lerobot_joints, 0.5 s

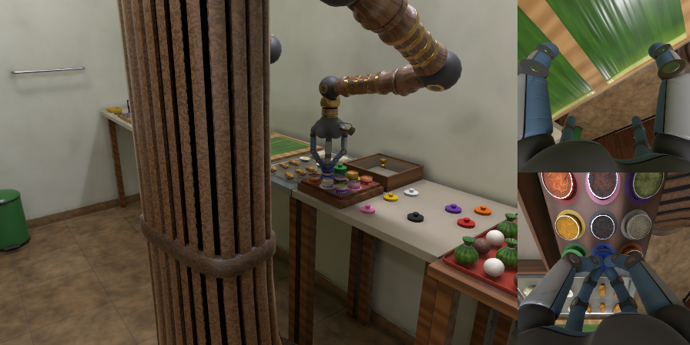R joints 16 62 -103 95 61 -81 -40, 543 92 96, 0 0 -100, -57 82 0, 11, tips 0 -15 178, 14 0 178, 0 15 178, -16 0 178. L joints 9 67 87 68 -67 -84 13, 616 736 163, 0 0 -100, 0 -100 0, 195, tips 0 110 179, 110 0 179, 0 -110 179, -110 0 179. Torso joints 526. Base. Camera -667 -751 581, 67 67 -34, 70 -71 -2
{"right_j1.pos": 15.9, "right_j2.pos": 62.2, "right_j3.pos": -103.1, "right_j4.pos": 95.3, "right_j5.pos": 60.5, "right_j6.pos": -81.2, "right_j7.pos": -39.9, "right_grip.pos": 5, "right_thumb_x.pos": 0.0, "right_thumb_y.pos": -14.8, "right_thumb_z.pos": 177.9, "right_index_x.pos": 14.3, "right_index_y.pos": -0.1, "right_index_z.pos": 177.9, "right_middle_x.pos": 0.2, "right_middle_y.pos": 15.3, "right_middle_z.pos": 178.0, "right_ring_x.pos": -15.9, "right_ring_y.pos": -0.4, "right_ring_z.pos": 178.2, "left_j1.pos": 8.8, "left_j2.pos": 66.6, "left_j3.pos": 86.6, "left_j4.pos": 67.6, "left_j5.pos": -66.9, "left_j6.pos": -84.1, "left_j7.pos": 13.1, "left_grip.pos": 100, "left_thumb_x.pos": 0.0, "left_thumb_y.pos": 109.8, "left_thumb_z.pos": 178.8, "left_index_x.pos": 109.9, "left_index_y.pos": 0.0, "left_index_z.pos": 178.8, "left_middle_x.pos": 0.0, "left_middle_y.pos": -109.8, "left_middle_z.pos": 178.8, "left_ring_x.pos": -109.8, "left_ring_y.pos": 0.0, "left_ring_z.pos": 178.8, "t1.pos": 525.9, "forward.pos": 0.0, "left.pos": 0.0, "turn_left.pos": 0.0}

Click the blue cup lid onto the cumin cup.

{"right_j1.pos": 15.5, "right_j2.pos": 60.6, "right_j3.pos": -104.0, "right_j4.pos": 92.9, "right_j5.pos": 59.1, "right_j6.pos": -79.4, "right_j7.pos": -40.9, "right_grip.pos": 0, "right_thumb_x.pos": 0.0, "right_thumb_y.pos": -2.0, "right_thumb_z.pos": 170.3, "right_index_x.pos": -4.1, "right_index_y.pos": -0.1, "right_index_z.pos": 167.0, "right_middle_x.pos": -1.2, "right_middle_y.pos": -3.6, "right_middle_z.pos": 166.6, "right_ring_x.pos": 3.9, "right_ring_y.pos": -0.3, "right_ring_z.pos": 166.3, "left_j1.pos": 8.9, "left_j2.pos": 66.6, "left_j3.pos": 86.5, "left_j4.pos": 67.2, "left_j5.pos": -67.0, "left_j6.pos": -84.0, "left_j7.pos": 13.4, "left_grip.pos": 100, "left_thumb_x.pos": 0.0, "left_thumb_y.pos": 109.8, "left_thumb_z.pos": 178.8, "left_index_x.pos": 109.9, "left_index_y.pos": 0.0, "left_index_z.pos": 178.8, "left_middle_x.pos": 0.0, "left_middle_y.pos": -109.9, "left_middle_z.pos": 178.8, "left_ring_x.pos": -109.9, "left_ring_y.pos": 0.0, "left_ring_z.pos": 178.8, "t1.pos": 525.7, "forward.pos": 0.0, "left.pos": 0.0, "turn_left.pos": 0.0}
